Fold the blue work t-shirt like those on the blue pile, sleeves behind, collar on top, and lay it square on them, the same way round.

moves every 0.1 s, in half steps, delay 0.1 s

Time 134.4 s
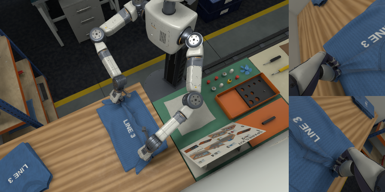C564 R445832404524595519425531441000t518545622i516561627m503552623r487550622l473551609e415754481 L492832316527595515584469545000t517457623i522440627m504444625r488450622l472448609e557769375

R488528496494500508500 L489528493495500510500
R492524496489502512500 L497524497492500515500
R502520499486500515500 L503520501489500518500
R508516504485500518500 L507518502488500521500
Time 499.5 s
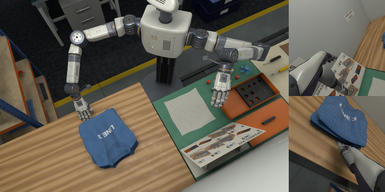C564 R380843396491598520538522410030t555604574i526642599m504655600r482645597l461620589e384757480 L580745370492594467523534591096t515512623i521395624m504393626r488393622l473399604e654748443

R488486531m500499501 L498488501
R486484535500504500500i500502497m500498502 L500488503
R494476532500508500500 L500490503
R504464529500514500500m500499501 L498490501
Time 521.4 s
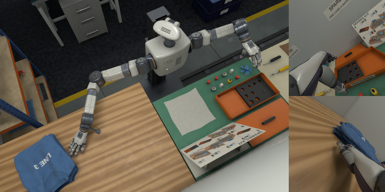C564 R381852332491599488447485417030t555604574i526641600m504656596r482645598l461620589e402819440 L655784449518594471451534580096t515512623i521395624m504393626r488393622l473399604e663800540

R477504491m500501500
Rm500500502
Rm500499503
Rm500498504
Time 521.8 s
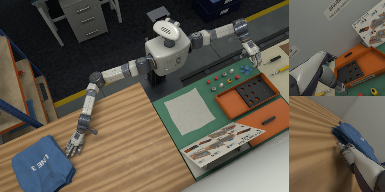C564 R376853330489598486447482417031t555604574i526641600m504658594r483645598l461620589e402820439 L655784449518594471451534580096t515512623i521395624m504393626r488393622l473399604e663800540

hold
Rm500498504
Rm500497505
R503504501
R513504501502506496500
R521502503503510498500m500497505
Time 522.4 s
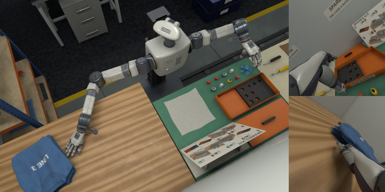C564 R376853330489598485447482417030t555604574i526641600m504657596r483645598l461620589e402820440 L655784449518594471451534580096t515512623i521395624m504393626r488393622l473399604e663800540

R526500502503510498500
R527498497502510499500m500497504
R526500485502510499500m500498502
R525502476502510499500
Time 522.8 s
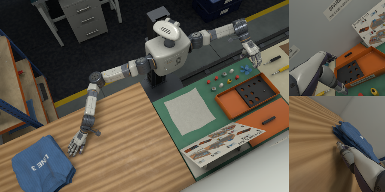C564 R381853330489599487441484421028t555604574i526641600m504653602r483645598l461620589e402819439 L655784449518594471451534580096t515512623i521395624m504393626r488393622l473399604e663800540

R522504471500510500500
R517504475500508500500
R504500481
R494500487
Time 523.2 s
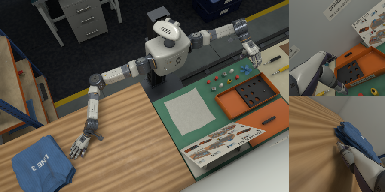C564 R385854325489599488436484425029t555604574i526641600m504653602r483645598l461620589e403816433 L655784449518594471451534580096t515512623i521395624m504393626r488393622l473399604e663800540

R489500491
R486502490
R479502490
R472502490498500501500
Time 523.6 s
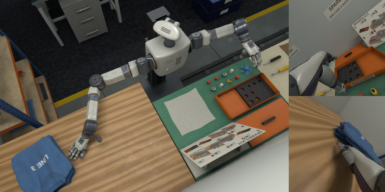C564 R382854323489599488436484425028t555604574i526641600m505653603r483645598l461620589e404815430 L655784449518594471451534580096t515512623i521395624m504393626r488393622l473399604e663800540

R468502492m499501499
R467502493
R468502492498502501500
R469502489
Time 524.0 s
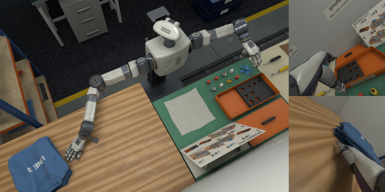C564 R377854321488599488436483425028t555604574i526641600m506653603r483645598l461620589e405814429 L655784449518594471451534580096t515512623i521395624m504393626r488393622l473399604e663800540

R469504489498502501500m498501498
R469504489498502501500
R470504491497502502500m498501498
R472504490497502502500m497501499
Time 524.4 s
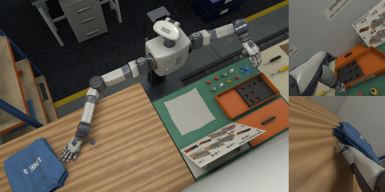C564 R371854319487598486436481426028t555604574i526642600m505653602r483645598l461620589e406813427 L655784449518594471451534580096t515512623i521395624m504393626r488393622l473399604e663800540

R471504488497502502500m497500500
R472504490
R473504492498502501500m499501499
R476504492m499501499
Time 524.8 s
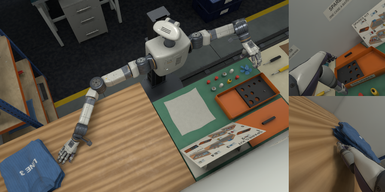C564 R365855317486598484436479427028t555604574i526642599m504652603r483645598l461620589e407812424 L655784449518594471451534580096t515512623i521395624m504393626r488393622l473399604e663800540

R477504494498500501500
R481504496498500501500m499502499
R489502498
R496500498m499502498
